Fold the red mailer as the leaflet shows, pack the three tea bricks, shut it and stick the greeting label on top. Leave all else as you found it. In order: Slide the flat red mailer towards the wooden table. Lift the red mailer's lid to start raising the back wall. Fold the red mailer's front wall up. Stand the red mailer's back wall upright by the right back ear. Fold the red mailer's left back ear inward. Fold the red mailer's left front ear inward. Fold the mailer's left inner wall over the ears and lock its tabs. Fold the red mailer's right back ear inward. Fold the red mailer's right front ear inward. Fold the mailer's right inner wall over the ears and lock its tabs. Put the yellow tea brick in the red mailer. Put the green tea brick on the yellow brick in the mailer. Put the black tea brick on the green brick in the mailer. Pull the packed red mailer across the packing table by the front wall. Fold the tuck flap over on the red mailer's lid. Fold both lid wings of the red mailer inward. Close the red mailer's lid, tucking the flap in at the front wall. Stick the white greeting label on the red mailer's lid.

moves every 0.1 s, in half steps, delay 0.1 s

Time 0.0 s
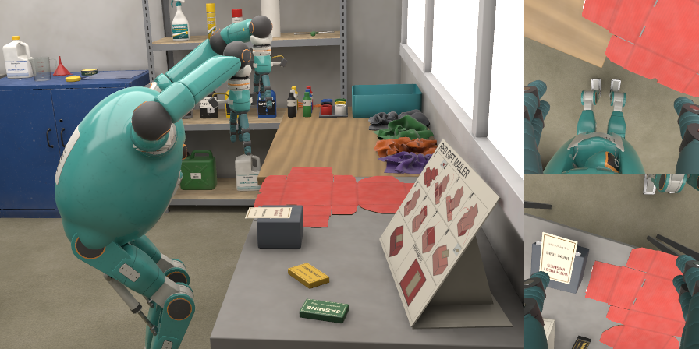C518 R482608662499600500479500598126t500425646i512574647m488574647e432581618 L499598764500600501522500402126t500575645i512426647m488426647e464557827

hold
R500494500 L500494500e506504500
R499480499e517506495 L499478499e511504501
R497462500500500497500e519494497 L497460500500500497500e513494499
R499450501e511470501 L499450499e509484495
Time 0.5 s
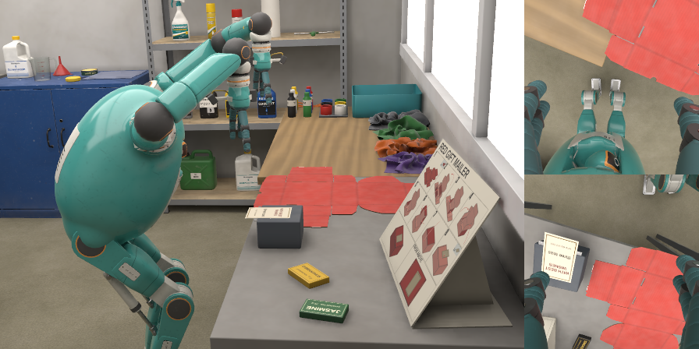C518 R482605662500600501479499598126t500425646i512574647m488574647e433581618 L499595764500600500522500402126t500575645i512426647m488426647e465557827

R497446500e507458502 L497446500e506478492
R500450500e504456502 L499450501e502472493
R501456499e499454501 L500456500e499470493
R500462500e500458500 L503464500e499474493
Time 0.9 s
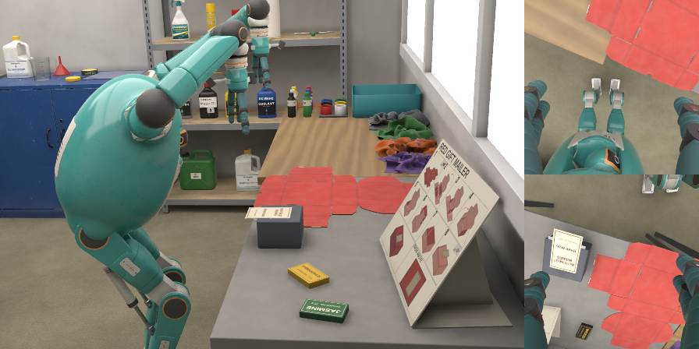C518 R482593662501600501479500598126t500425646i512574647m488574647e435573618 L498583764501600501522500402126t500575645i512426647m488426647e466552826

R501474501e496458498 L503476500e500478497
R504492502499500501500e496472498 L504496502500500503500e503496500
Le504508502
hold
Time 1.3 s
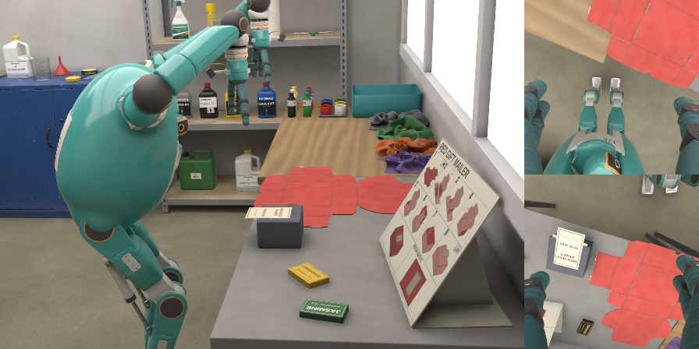C518 R482589662500600500479500598126t500425646i512574647m488574647e434565618 L499580764500600501522501402126t500575645i512426647m488426647e466548825

hold
L499496499
hold
hold
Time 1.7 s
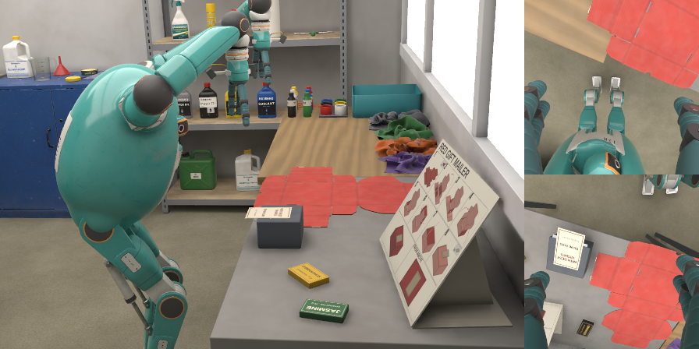C518 R482589662500600500479500598126t500425646i512574647m488574647e434565618 L499580764500600501522501402126t500575645i512426647m488426647e467549825

hold
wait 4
B500502497
B501506491
B501510483
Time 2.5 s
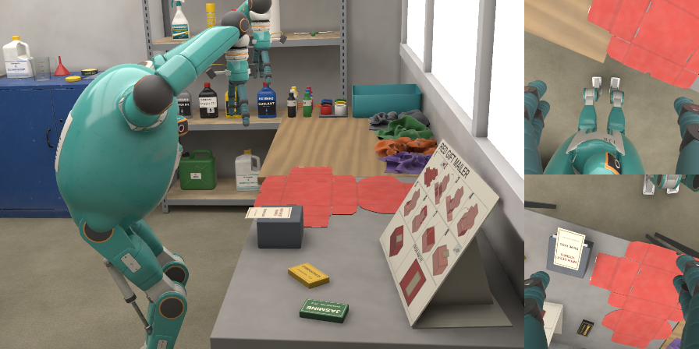C518 R482589662500600500479500598126t500425646i512574647m488574647e434565618 L499580764500600501522501402126t500575645i512426647m488426647e467549825

B502515475
B503520467
B504524461
B504527456
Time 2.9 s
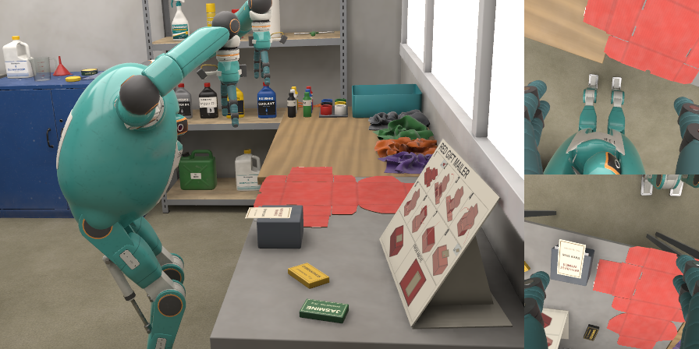C518 R475589662500600500486500599126t500425646i512574647m488574647e424565621 L499580762500600501515501401126t500575645i512426647m488426647e472549825

B505530451
B505532446
B506534442
B506535440
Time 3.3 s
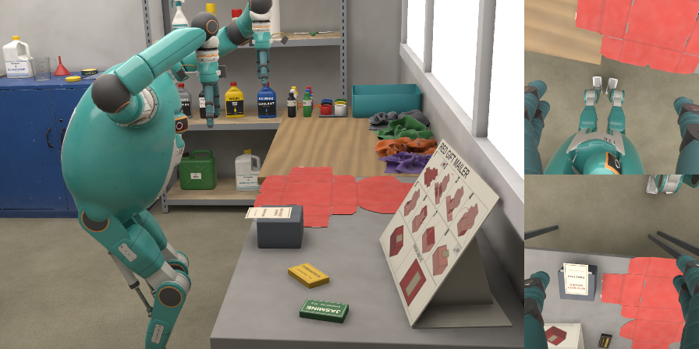C518 R461589663500600500501500600126t500425646i512574647m488574647e404565631 L500580759500600501500501400126t500575645i512426647m488426647e482549825

B506536439
B506537439
B507537439
B506536441
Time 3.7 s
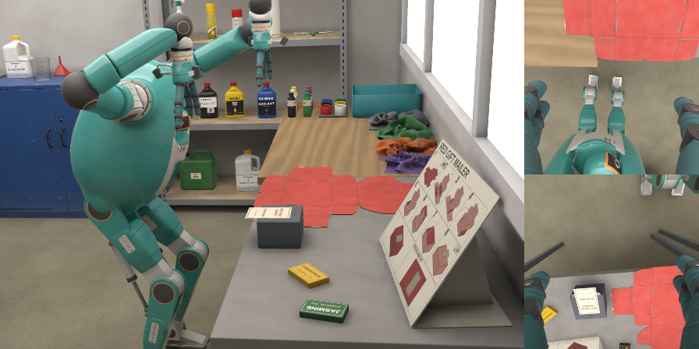C518 R443589668500600500520500598126t500425646i512574647m488574647e382565646 L499580754500600501481501402126t500575645i512426647m488426647e494549823

R501500499501500501500 B506534444
B505531447
B505528452
B504525458
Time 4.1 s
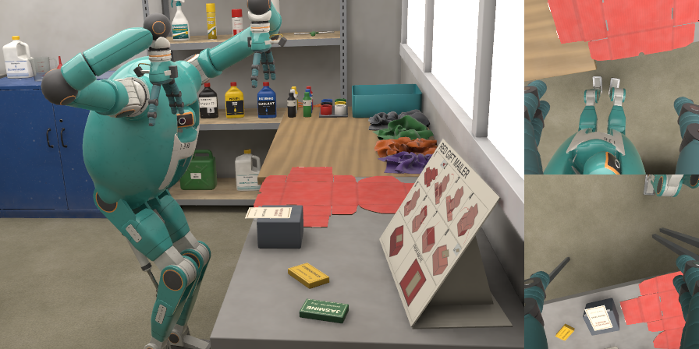C518 R428589675500600501536500593126t500425646i512574647m488574647e364565664 L499580751500600501465501406126t500575645i512426647m488426647e505549819

B503522463
B502518470
B502514478
B501509485
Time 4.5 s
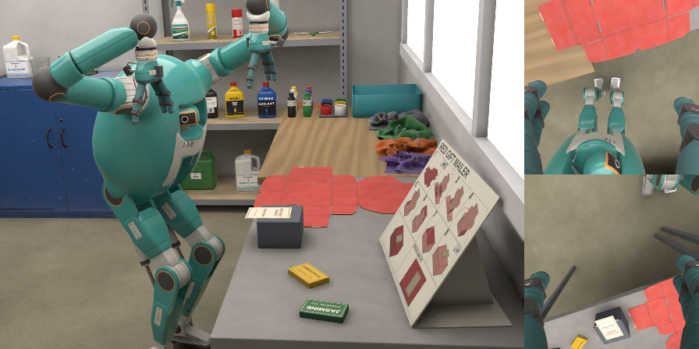C518 R419589681500600501547500588126t500425646i512574647m488574647e354565678 L498580748500600501454501411126t500575645i512426647m488426647e512549815

hold
hold
hold
hold
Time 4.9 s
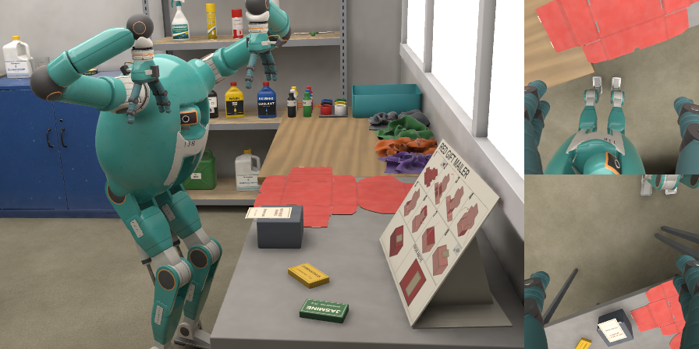C518 R417589683500600501549500587126t500425646i512574647m488574647e352565681 L497580748500600501452501412126t500575645i512426647m488426647e514549814

hold
R501500501
hold
hold
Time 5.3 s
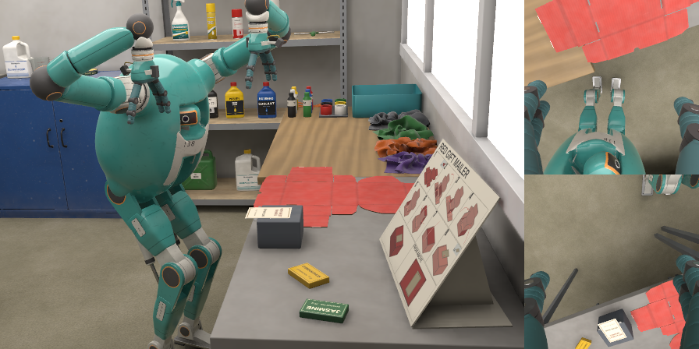C518 R417589683500600501549500587126t500425646i512574647m488574647e352565681 L497580748500600501452501412126t500575645i512426647m488426647e513549814

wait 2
R500500497
R500502494500502497500
R502504493502504496500
R502506490503504495500
